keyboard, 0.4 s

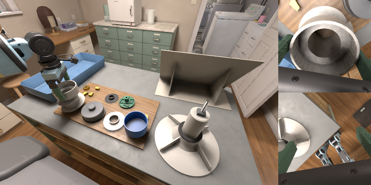R 425 166 75, 0 100 0, 54 0 -84, 110. L -347 342 401, -1 100 -1, 22 -1 -97, 110. Base. Head 23 42. Camera 473, 0 67 74, 100 0 0

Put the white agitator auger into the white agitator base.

L> f1 x13
